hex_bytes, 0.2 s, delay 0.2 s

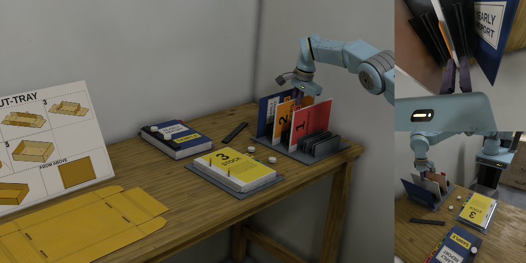R 354 580 1582, -14 98 16, -64 -21 74, 9. Base. Camera 1531, 1 41 91, 100 -3 0

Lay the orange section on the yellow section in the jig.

7FA80D7BC800800800FFF800800800
